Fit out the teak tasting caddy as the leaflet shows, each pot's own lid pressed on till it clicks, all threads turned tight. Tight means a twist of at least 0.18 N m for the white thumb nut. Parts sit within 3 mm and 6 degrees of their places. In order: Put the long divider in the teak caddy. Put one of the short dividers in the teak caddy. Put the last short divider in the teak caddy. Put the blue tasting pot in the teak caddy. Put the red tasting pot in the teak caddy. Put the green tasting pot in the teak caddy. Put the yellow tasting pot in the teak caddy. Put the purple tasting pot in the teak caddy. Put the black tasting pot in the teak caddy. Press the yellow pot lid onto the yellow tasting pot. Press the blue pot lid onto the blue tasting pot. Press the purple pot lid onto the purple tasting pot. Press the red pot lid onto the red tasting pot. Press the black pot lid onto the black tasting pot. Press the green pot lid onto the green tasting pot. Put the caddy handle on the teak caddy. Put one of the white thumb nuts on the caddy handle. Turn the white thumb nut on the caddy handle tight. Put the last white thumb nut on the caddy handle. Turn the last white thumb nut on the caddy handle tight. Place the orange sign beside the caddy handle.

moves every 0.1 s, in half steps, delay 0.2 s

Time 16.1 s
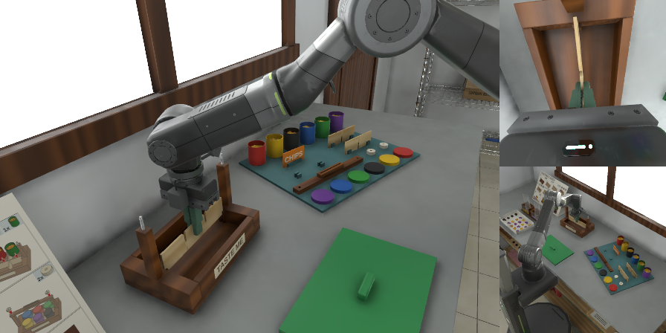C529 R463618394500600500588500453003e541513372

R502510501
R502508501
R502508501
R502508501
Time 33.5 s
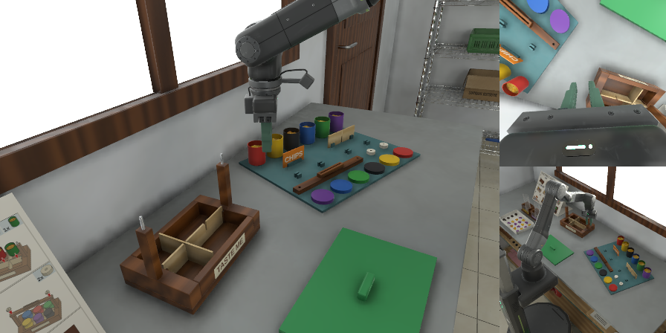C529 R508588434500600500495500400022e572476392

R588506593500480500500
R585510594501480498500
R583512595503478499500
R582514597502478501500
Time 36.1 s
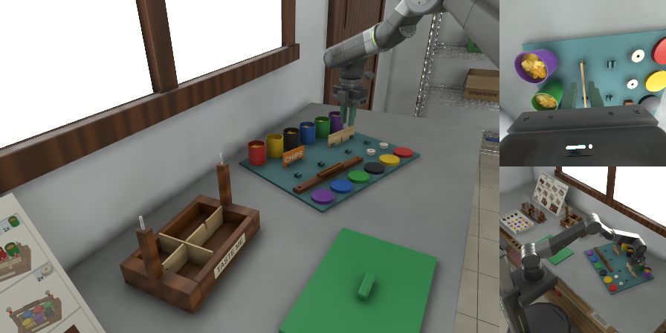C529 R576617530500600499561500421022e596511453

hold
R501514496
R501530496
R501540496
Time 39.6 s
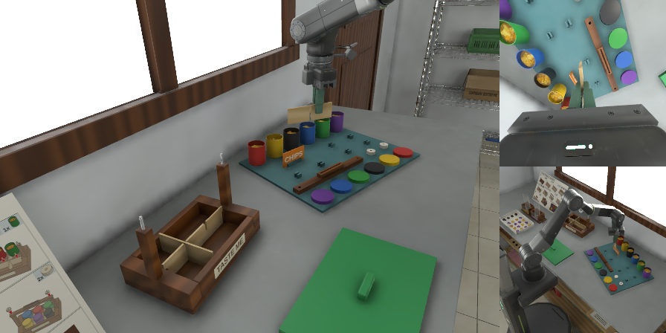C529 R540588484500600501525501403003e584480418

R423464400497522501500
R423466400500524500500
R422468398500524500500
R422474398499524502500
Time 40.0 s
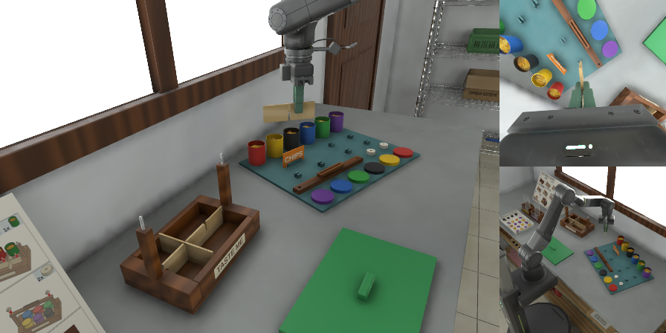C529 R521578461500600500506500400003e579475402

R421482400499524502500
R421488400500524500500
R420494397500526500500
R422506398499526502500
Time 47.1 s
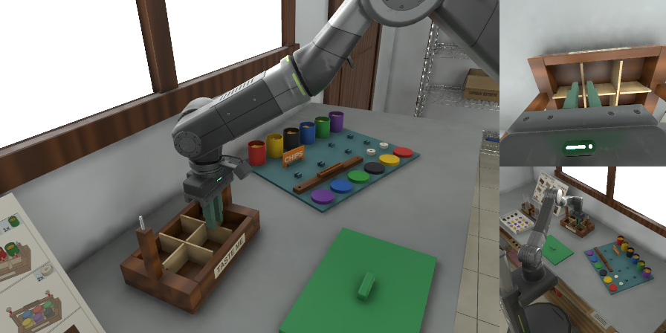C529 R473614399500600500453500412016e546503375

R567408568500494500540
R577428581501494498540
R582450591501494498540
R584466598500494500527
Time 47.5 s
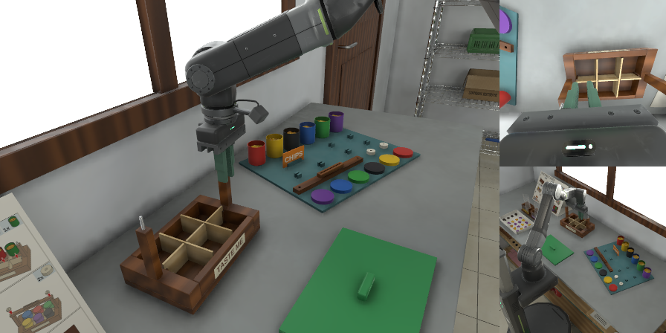C529 R485590411499600500456500410035e561484381

R582478604500494500500
R581488607500494500500
R577498610501494498500
R575504612501494498500
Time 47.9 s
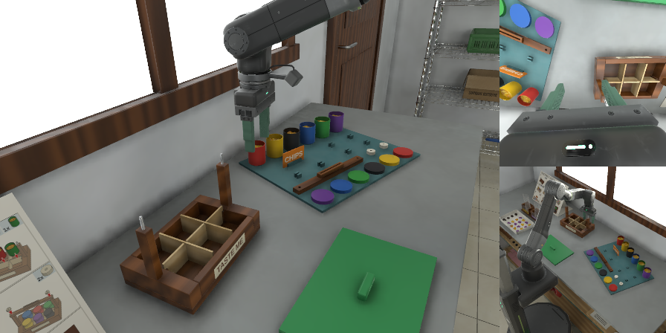C529 R502583433499600500460500408073e571477392

R569512612500494500500
R565516615500494500500
R563520616503494499500
R558524616503494499500
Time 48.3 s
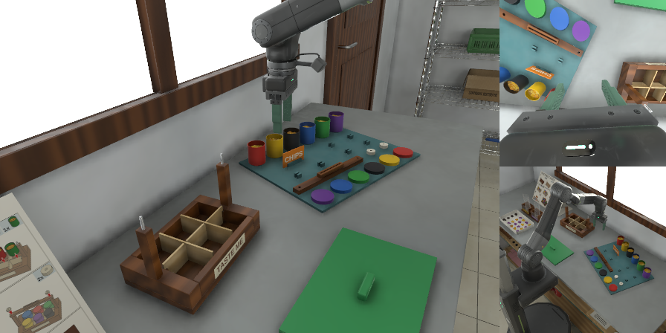C529 R517585458500600499465499406073e576479406

R552528616500494500500
R549532619500494500500
R544536620502494501500
R541538619502494501500
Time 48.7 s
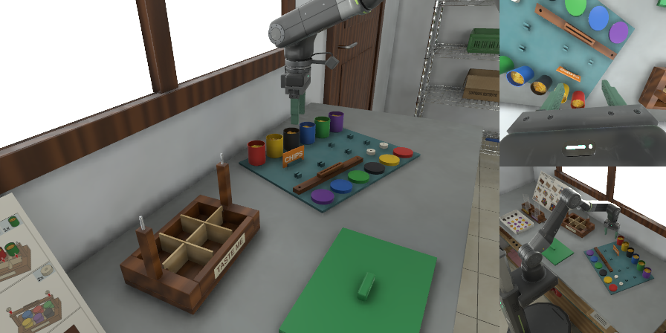C529 R529591483500600499469499405073e578488421

R537540617502494501500
R532544618502494501500
R527548609502494501500
R523550597500494500500
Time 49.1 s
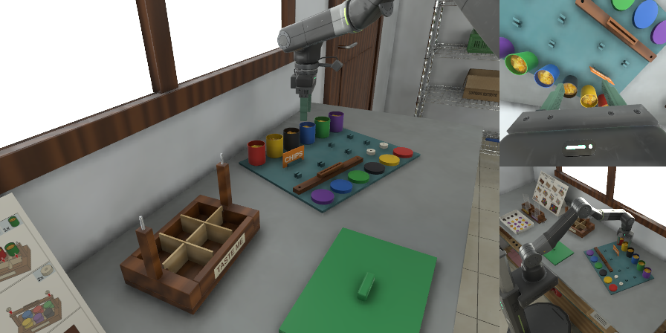C529 R538599510500600499474499404073e579505438

R515546571
R510538544503498499500
R504518518
hold
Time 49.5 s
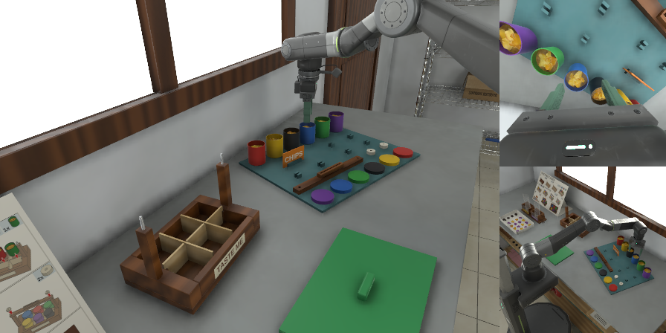C529 R542609528500600499477499403073e579522448

hold
hold
hold
R498498495
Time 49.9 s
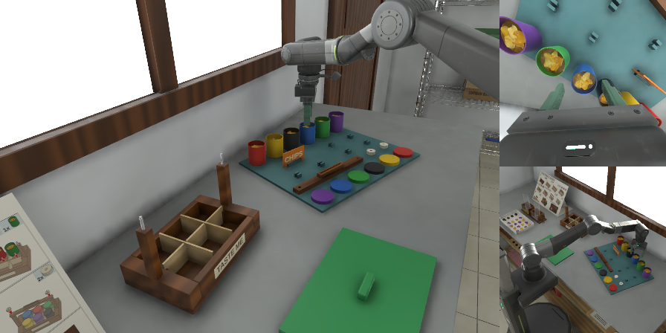C529 R542612530500600500478500403073e579526450

hold
hold
hold
R501508496
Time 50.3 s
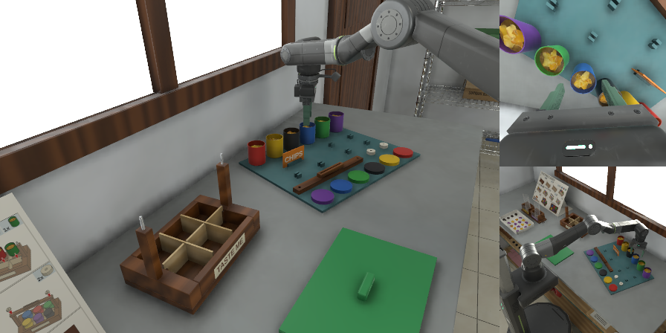C529 R542612530500600500477500403073e579526449

R502522494
R501530496
R501528498
R501520498
R501510496
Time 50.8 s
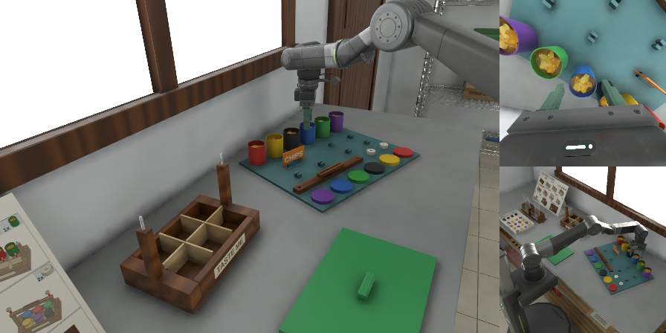C529 R542617530500600500477500403073e579529450

hold
hold
R499498497499500502479
hold
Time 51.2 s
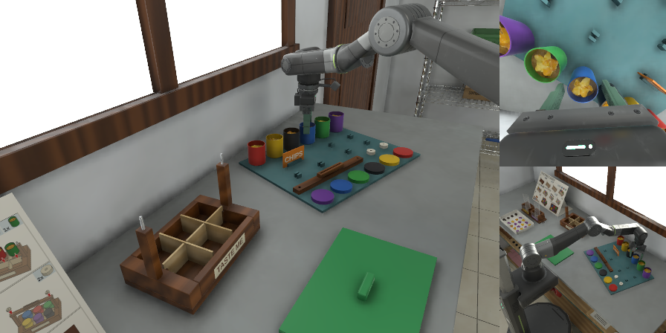C529 R542619530500600500477500403073e579530450

hold
R501496496
hold
hold
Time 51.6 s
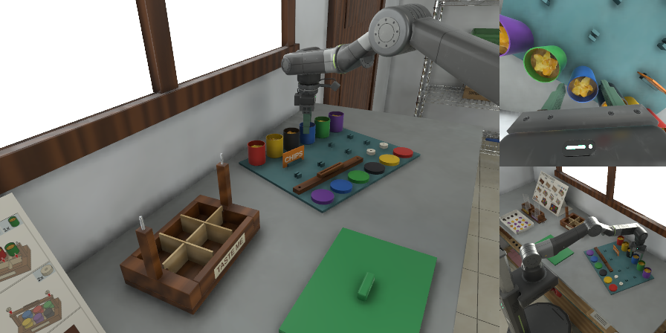C529 R542619530500600500477499403058e579530450

hold
R501498498500500500496
hold
hold
hold
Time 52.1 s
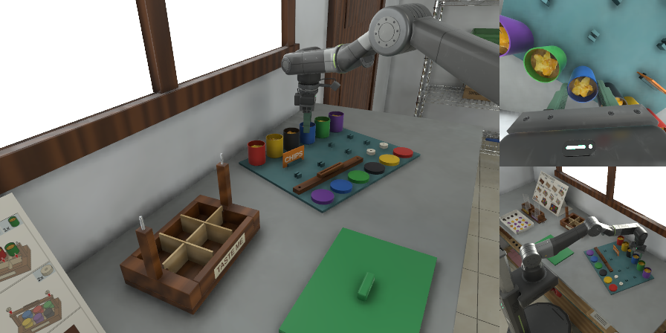C529 R542619530500600499477499403055e579530450

R501472496
R501444496
R501420496
R499416496
R488426487
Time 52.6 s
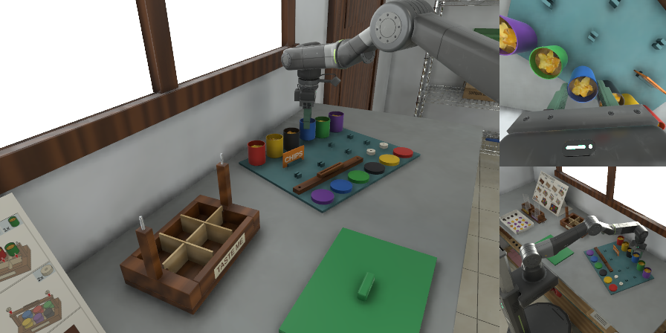C529 R542612530500600499477499403055e580524449

R471446473501502498500
R446462449501504498500
R426470427500506500500
R413476412500508500500
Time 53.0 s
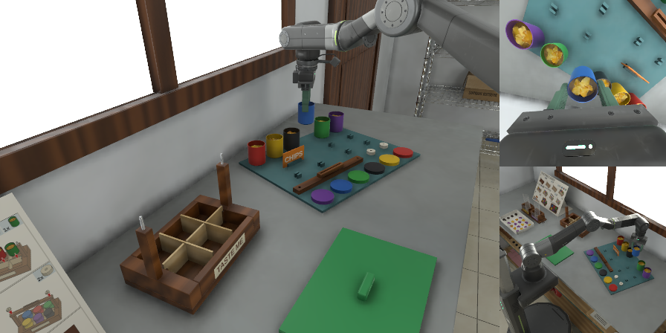C529 R537598526500600500476500403055e577517444

R409480404500508500500
R408484399499508502500
R409488398499508502500
R412490396500506500500
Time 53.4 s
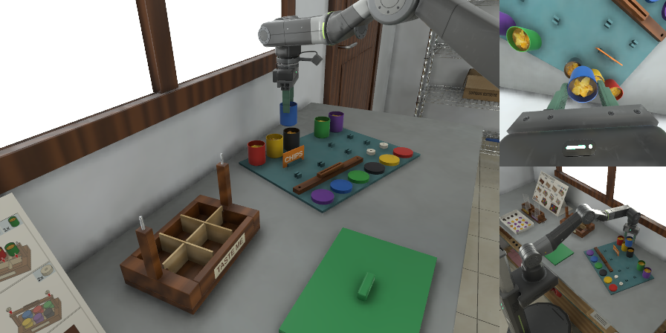C529 R521594510501600500472500404055e571511435

R415494393500506500500
R417494392500508500500
R420494391500508500500
R423498390499506502500
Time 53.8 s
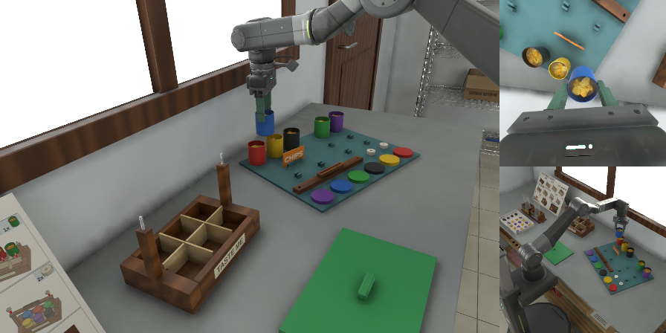C529 R499592485500600500466500406055e560507419

R425500388499506502500
R430500386500508500500
R431500384500508500500
R433502383499508502500
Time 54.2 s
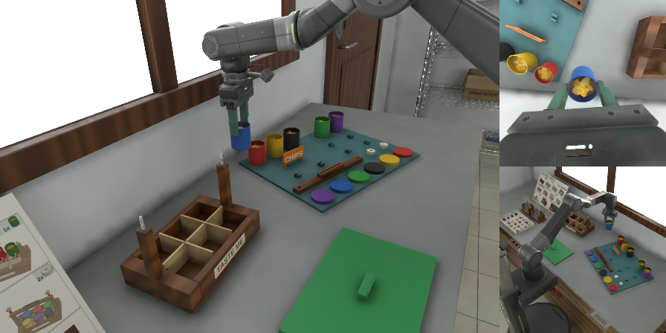C529 R484592464500600500462500408055e554506409

R438502382499506502500
R440504381500506500500
R444504378500508500500
R446508377500508500500
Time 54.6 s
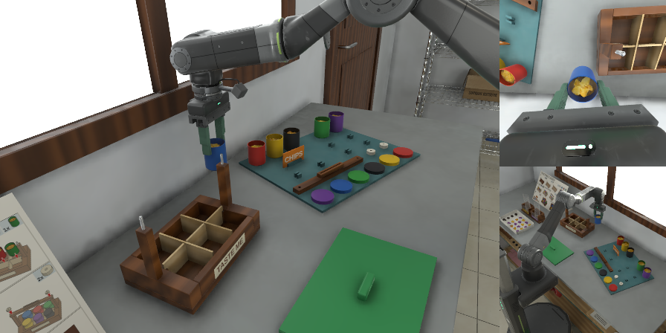C529 R468593435500600500456500410055e546509392

R448508377497506501500
R451512376497508501500
R454514378500508500500
R462518387500506500500
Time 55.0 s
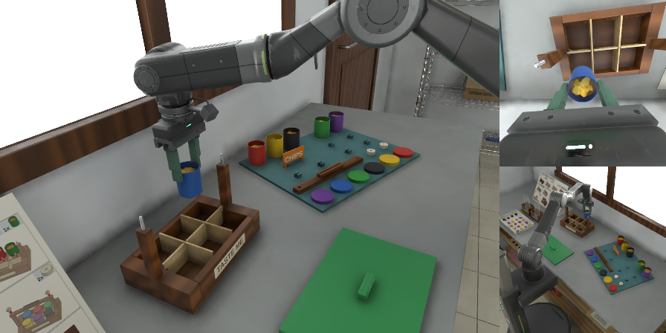C529 R455595408500600500451500413055e540515378

R469522402499506502500
R481528434
R490528462499502502500
R498518487
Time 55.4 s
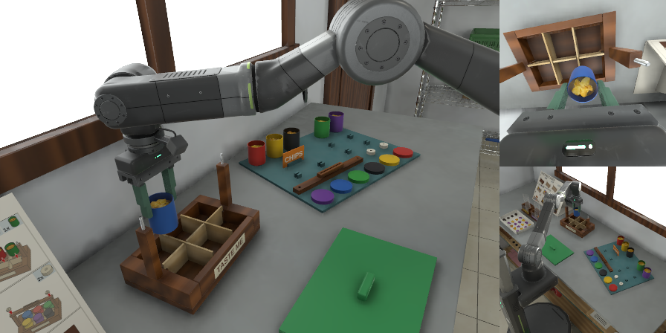C529 R448599387500600500447500415055e537522368

hold
hold
hold
hold
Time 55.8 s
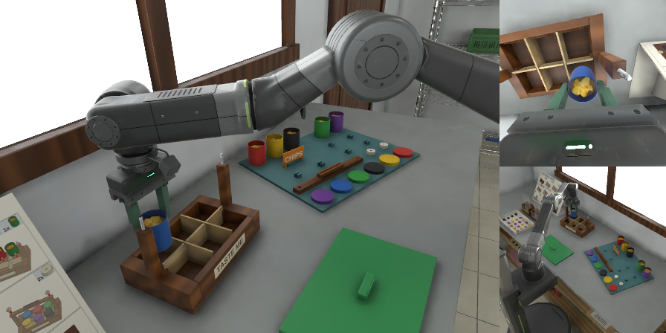C529 R446603382500600500446500416055e536525365

hold
R506498502
R507498505
hold
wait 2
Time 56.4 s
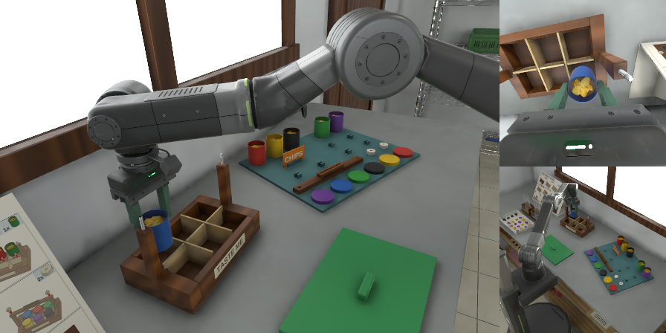C529 R447603382500600500446500416055e536524366

R503514499
R500532500
R502546501
R502548501
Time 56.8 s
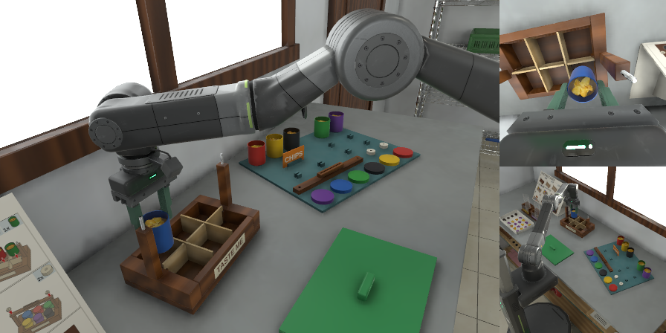C529 R446607383500600500446500416055e536526366

R504542501
R504534499
R503518499
hold
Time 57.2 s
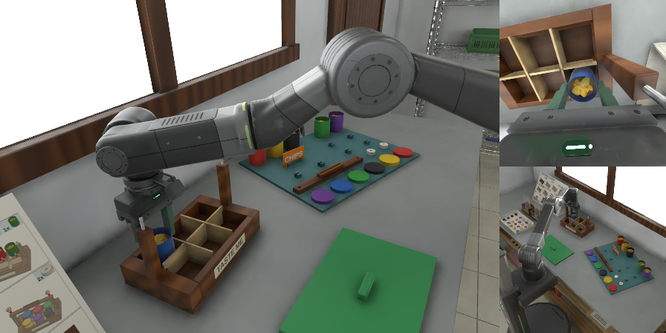C529 R447616383500600500446500416055e534531366

R504498501
R504498501
R504498501500500500510
hold
